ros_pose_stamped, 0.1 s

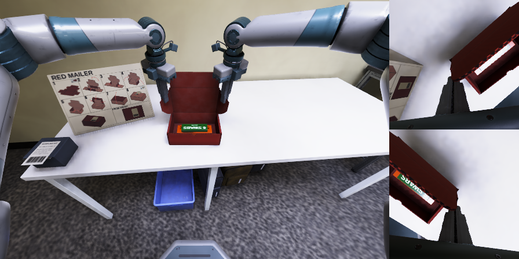R 688 -134 195, 14 0 -99, 53 -85 8, 2. L 690 134 194, 14 0 -99, -55 -83 -8, 2. Base. Head 0 44. Camera 138 0 539, 72 0 -70, 0 -100 0
right_pose: {position: {x: 0.6877, y: -0.1338, z: 0.1945}, orientation: {x: 0.958, y: 0.277, z: 0.067, w: 0.020}}
right_gripper: {position: 0.0017}
left_pose: {position: {x: 0.6904, y: 0.1338, z: 0.1942}, orientation: {x: -0.955, y: 0.287, z: -0.066, w: 0.020}}
left_gripper: {position: 0.0017}
base: {forward: 0.0000, left: 0.0000, turn_left: 0.000}
head: {pan: -0.001, tilt: 0.766}

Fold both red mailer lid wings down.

right_pose: {position: {x: 0.6782, y: -0.1258, z: 0.1915}, orientation: {x: 0.981, y: 0.173, z: 0.089, w: 0.017}}
right_gripper: {position: 0.0000}
left_pose: {position: {x: 0.6809, y: 0.1258, z: 0.1912}, orientation: {x: -0.979, y: 0.184, z: -0.088, w: 0.016}}
left_gripper: {position: 0.0002}
base: {forward: 0.0001, left: -0.0001, turn_left: 0.000}
